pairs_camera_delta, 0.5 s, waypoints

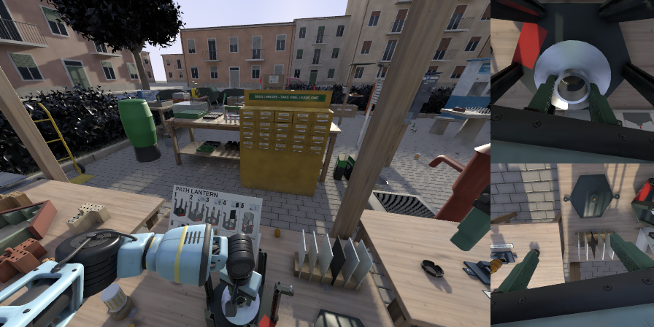R 405 123 256, 1 88 47, -100 -1 4, 110. L -14 409 506, 0 88 47, -90 -21 38, 49. Base. Camera 1433, 0 -88 -47

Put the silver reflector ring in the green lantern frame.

R: position x=+0 y=+1 z=+0 | L: position x=+0 y=+19 z=+11 rotation rx=+0.2 ry=+0.0 rz=-0.1 grip=-6 | base forward=+0 left=+0 turn_left=+0.0
